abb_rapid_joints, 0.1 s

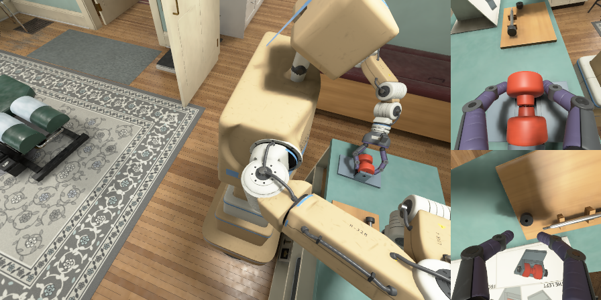R joints 107 29 -117 113 -70 -6 101, 406 -246 937, 21 -8 -97, 34 94 0, 36, tips 0 -27 145, 0 25 146. L joints 76 45 -93 100 -38 15 140, 398 105 927, 3 -74 -67, -100 3 -8, 49, tips 0 32 146, 0 -33 147. Torso joints 532. Base. Camera 8 -492 1656, -19 54 -82, 93 35 2
T_ROB_R: MoveAbsJ [107.5,29.1,-116.5,113.0,-70.4,-6.3,101.5], vmax, fine, tool0;
T_ROB_R: g_MoveTo 35.8;
T_ROB_R: Set_thumb [0.0,-27.1,145.3];
T_ROB_R: Set_index [0.0,25.3,145.6];
T_ROB_L: MoveAbsJ [75.8,45.4,-93.4,99.9,-38.0,15.0,140.2], vmax, fine, tool0;
T_ROB_L: g_MoveTo 48.7;
T_ROB_L: Set_thumb [0.0,32.0,145.7];
T_ROB_L: Set_index [0.0,-33.3,146.6];
Set_torso [532.2];
Set_base [0.0,0.0,0.0];

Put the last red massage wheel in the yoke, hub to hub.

T_ROB_R: g_MoveTo 44.9;
T_ROB_R: Set_thumb [0.0,-31.4,146.3];
T_ROB_R: Set_index [0.0,30.6,146.7];
T_ROB_L: MoveAbsJ [74.3,44.9,-93.8,98.6,-37.1,14.8,138.8], vmax, fine, tool0;
T_ROB_L: g_MoveTo 34.2;
T_ROB_L: Set_thumb [0.0,3.2,135.9];
T_ROB_L: Set_index [0.0,8.4,129.8];
Set_base [0.1,0.1,0.0];
